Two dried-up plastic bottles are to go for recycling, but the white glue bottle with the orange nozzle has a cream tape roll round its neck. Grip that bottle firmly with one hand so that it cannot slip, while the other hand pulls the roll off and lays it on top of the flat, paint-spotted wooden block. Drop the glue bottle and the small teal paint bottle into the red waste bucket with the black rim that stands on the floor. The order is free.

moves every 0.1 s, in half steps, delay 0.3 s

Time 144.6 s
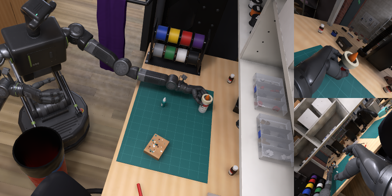C552 R422737442585504552552491415088t515495624i521598625m504598625r488599622l472599605e325804432 L614801485557532424420500440025t515482624i515427625m506456568r490460561l479460555e491785528

hold
Lm500499498r499499499l500499499
hold
hold
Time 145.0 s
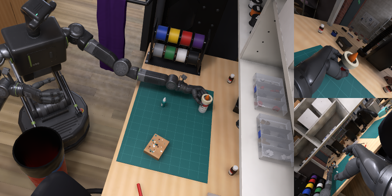C552 R422737442585504552552491415088t515495624i521598625m504598625r488599622l472599605e325804432 L614801485557532424420500440025t514482624i515427625m506456565r490459558l479460552e491785528

R514510498 L494486502500508500500t502482497r500499499l500499499
R531526496 L493476503500518500500
R549542492503500501500 L485468500500528500500
R559550490 L473466492500534500500
R567556489503498501500 L456462484499538498500
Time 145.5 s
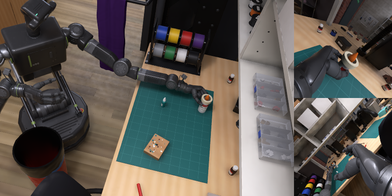C552 R424738441585504552552491415088t515495624i521598625m504598625r488599622l472599605e325804432 L613800485554533422418500443026t514482624i515427625m506455563r490458556l478458551e491785528

R568558487 L446464479499540498500
R569560484501500502500 L434468471499540498500
R570562486 L424470469500538500500
R572564485503500501500 L414474465500538500500
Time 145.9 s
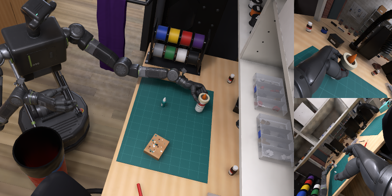C552 R437749439585504553553493416088t515495624i521598625m504598625r488599622l472599605e331809436 L606794483534533412407500464026t514482624i515427625m506455563r490458556l478458551e491790533

R572562485 L408476463498538501500
R567558485503500501500 L407480459498538501500
R566556487 L404482458498538501500t503481496r500499500
R562554487 L402484457500536500500
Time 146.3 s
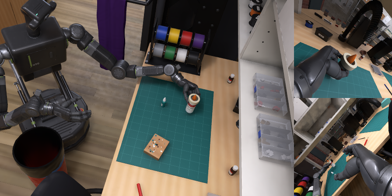C552 R452762435584504554554494416088t515495624i521598625m504598625r488599622l472599605e338813440 L590789476510533406401500490026t514482624i515428625m506455563r490458556l478458551e488797534

R561550490501500502500 L402486457500534500500
R556548489e530484494 L402486457498534501500
R554544490503502501500e529480492 L403488456498534501500
R550542490503502501500e533484497 L403490456498534501500
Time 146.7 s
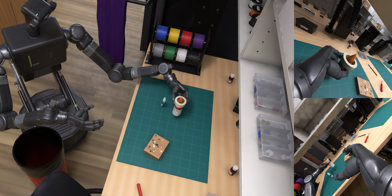C552 R466775432584504554554495416088t515495624i521598625m504598625r488599622l472599605e345814443 L570787467486533407401500515026t515482624i515427625m506455563r490457556l478458551e483804533

R552538494503500501500e538484503 L403490454500534500500
R550538494 L403492454500534500500
R546534496501500502500 L403490454501534502500
R543532499 L403494454501536502500
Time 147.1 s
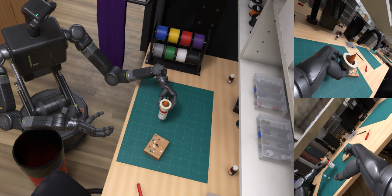C552 R478784430584505554554497416088t515495624i521598625m504598625r488599622l472599605e351811442 L549785458465533412407500538026t515482624i515427625m506455563r490457556l478458551e479808530

R541526500503500501500 L404494453498536501500e481500469
R536520504503500501500 L411494457498536501500
R530514505 L418494461500536500500
R523506508501500502500 L437494470500530500500
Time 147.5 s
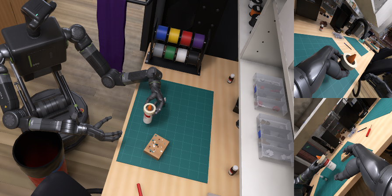C552 R488792430584505555555498416088t515495624i521598625m504598625r488599622l472599605e359807442 L529784449444533424419500559026t515482624i515427625m506455563r490457556l478458551e475810526

R514502507 L457494479500522500500
R504498505 L476496490500512500500
R499496503
hold
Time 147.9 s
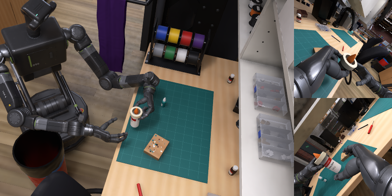C552 R494795430583505555555500417088t515495624i521598625m504598625r488599622l472599605e365804443 L513784443428532438435500576026t515482624i515427625m506455563r490457556l478458551e472809521

hold
hold
hold
R494494502 L500498500
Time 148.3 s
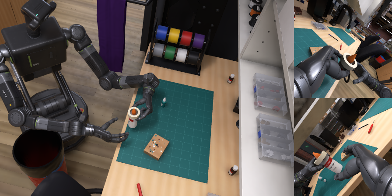C552 R495795430583505555555500417088t515495624i521598625m504598625r488599622l472599605e366803444 L511784442426532441437500578026t515482624i515427625m506455563r490457556l478458551e472809520

hold
hold
hold
R510496513t500506500i500495500m500495500r500495500l500498501
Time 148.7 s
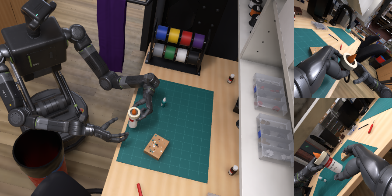C552 R495795430583505555555500417088t515495624i521598625m504598625r488599622l472599605e366803443 L512784442426532441437500578026t515482624i515427625m506455563r490457556l478458551e472808520

R525498524
R535498531t500506500i500496500m500495500r500495500l500498501e535484516
R534498529t500505500i500496500m500495500r500495500l501497501e532476508
R531498528t500506500i500496500m500495500r500495500e533472506
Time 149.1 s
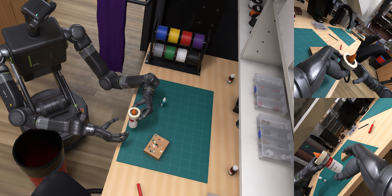C552 R497795432583505555555500417082t515498624i521595626m504596625r488596622l472598606e367803444 L512784442426532441437500578026t515482624i515427625m506455563r490457556l478458551e472808520

R531498528t500506500i500496500m500495500r500495500l500498501e533468506 L496496500
R531498526t500505500i500496500m500495500r500495500l500496502e532464504
R528496525t500505500i500496500m500495500r500495500l500491502e530460500
R514496514t500505500i500496500m500495500r500495500l500496501e519470499
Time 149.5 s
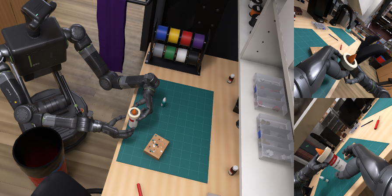C552 R504795437583505555555500417069t515505624i521590626m504589625r488590622l473595607e373799446 L512784442426532441437500578026t515482624i515427625m506455563r490457556l478458551e472808520

Rt500504500i500496500m500495500r500495500l500496500e509486501
Rt500504500i500496500m500495500r500495500l500495500
Rt500504500i500495500m500495500r500495500l500494500
Rt500504500i500495500m500495500r500495500l500494500
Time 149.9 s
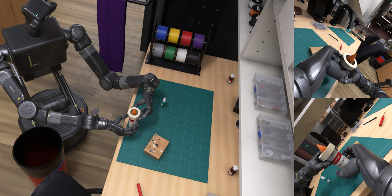C552 R510795441583505555555500417058t515511624i521585626m504583625r488584622l472588609e379792446 L512784442426532441437500578026t515482624i515427625m506455563r490457556l478458551e472809520

Rt500504500i500495500m500495500r500495500l500494500
R495496504t500503500i500495500m500495500r500495500l500494500
Rt500504500i500495500m500495500r500495500l500494500
Rt500499500i500495500m499500500r500495500l500494500
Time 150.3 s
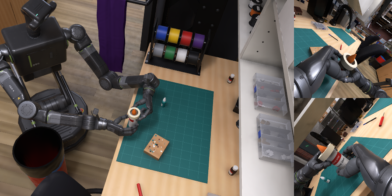C552 R510795441583505555555500417047t515516624i521579626m504577625r488577622l472581609e379792446 L512784442426532441437500578026t515482624i515427625m506455563r490457556l478458551e472808520

Ri500494500m500501500r500500499l500494500
Rt500507499i500497499m500497499r500499500l500497500
Rt501522496i500491498m500493498r500498499
Rt502534491i500485496m500490497r500496499 Lt500481496i503518496
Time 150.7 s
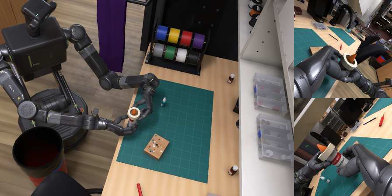C552 R510795441583505555555500417044t516516625i521574626m504575626r488573622l472573609e379792446 L512784442426532441437500578026t516482624i514428625m506455563r490457556l478458551e472808520

Rt503536489i500482495m500490497r500495499
Rt503536489i499481495m501488497l500499500
Rl500498500
hold
Ri500481495
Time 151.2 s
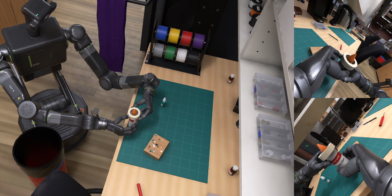C552 R510795441583505555555500417040t516519624i521574625m504574625r487573621l472571609e379792446 L512784442426532441437500578026t516482624i515427625m506455563r490457556l478458551e472808520

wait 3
Lt500490499i501509499
Lt501500500i500501500
Lt500501500i500499500
Lt500502500i500499500
Lt500502500i500498500
Lt500503500i500498500
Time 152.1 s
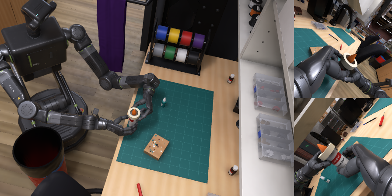C552 R510796441583505555555500417039t516519624i521573625m504573625r487573621l472569609e379792446 L512784442426532441437500578027t516483624i514426626m506455563r490457556l478458551e472808520

Lt500507500i501491500m500501504r500502503l500501503
Lt500512500i501487500m500500506r500503504
Lt499515500i500483500m500500506r500502507l501502506
Lt500517500i500483500m500500506l500501503
Li500488499m500501505r500500504l500500503
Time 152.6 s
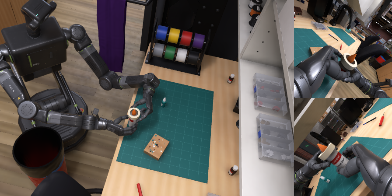C552 R510796441583505555555500417039t516519624i521573625m504573625r487573621l472569609e379792446 L512784442426532441437500578036t515489624i515419626m506456565r490458558l478459552e472808520

Lr500500502l500500502
Lt500501500m500500502r500500502
Lr500500502
Ll501500501
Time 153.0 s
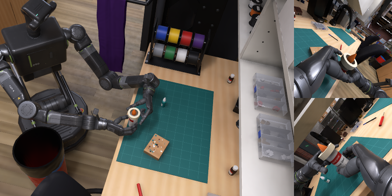C552 R510796441583505555555500417039t516519624i521573625m504573625r487573621l472569609e379792446 L512784442426532441437500578064t515507624i515400625m506457573r490460564l478460557e472808520

hold
hold
Rt501536488r501495499 Ll500501501
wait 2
L502494506503498497500
Re500490494 L513490516510496492500
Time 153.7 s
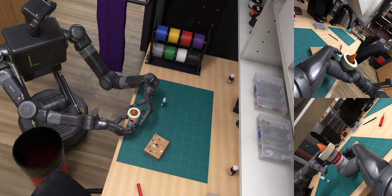C552 R510796441583505555555500417039t516519624i521573625m504573625r488573621l472569609e379792446 L512784442426532441437500578065t515508624i515399625m506456574r490460566l479461559e472808520

L521482524515494485500
L520472526520492481500
L513462521521490478500
L507454517521490478500
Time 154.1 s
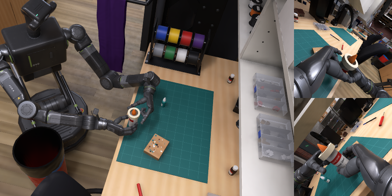C552 R510796441583505555555500416039t516519624i521573625m504573625r488573621l472569609e379791445 L514783444429538441436499577065t515508624i515399625m506456574r490460566l478461560e473808521

L500452511521490478500
L493450505521490478500
L487448499521490478500
L482448493521490478500
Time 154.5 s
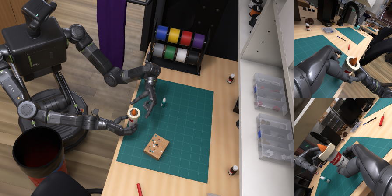C552 R510796441583505555555500417039t516519624i521573625m504573625r488573621l472569609e379791445 L517777448440556443431498572065t515508624i515399625m506456574r490460566l478461560e479803523

L480456489520492481500
L482466488517494484500
L487478490511494489500
hold
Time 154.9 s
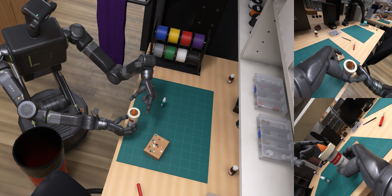C552 R510795441583505555555500417039t516519624i521573625m504573625r488573621l472569609e379791445 L516768447454573449425499567065t515508624i515399625m506456574r490460566l478461560e483795522

L496496500
hold
hold
hold
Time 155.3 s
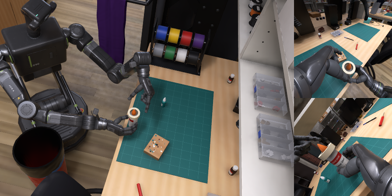C552 R510796441583505555555500417039t516519624i521573625m504573625r488573621l472569609e379791445 L514765446460579453423500564065t515508624i515399625m506456574r490460566l478461560e484790519

R493494503
hold
L496496500
hold
L496496502
hold
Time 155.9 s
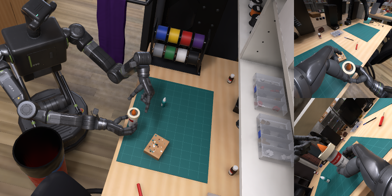C552 R509796441583505555555500417039t516519624i521573625m504573625r488573621l472569609e379791445 L514765446460578452423500564065t515508624i515399625m506456574r490460566l478461560e484790519

hold
L491512495t500496500i500507500
L486528488502500499500
Rt503535488 L483538485t500496500i500506500
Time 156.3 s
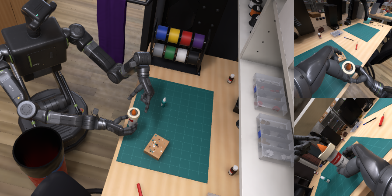C552 R509795441583505555555500417039t516519624i521573625m504573625r488573621l472569609e379790444 L514765446460578452423500564065t515508624i515399625m506456574r490460566l478461560e484790519

L484538487t500496500i500506500
L485536489502500499500t500496500i500506500
L487532490t500496500i500506500
L491518493t500496500i500506500
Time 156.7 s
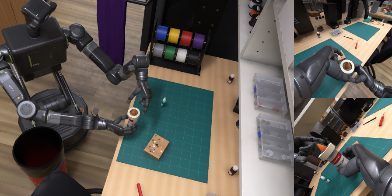C552 R509796441583505555555500417039t516519624i521573625m504573625r488573621l472569609e379790444 L512770444460579453423499564057t515503625i515406625m506456574r490460566l478461560e482794519

L495506498t500496500i500506500
Lt500496500i500506500
Lt500496500i500505500
Lt500496500i500501500
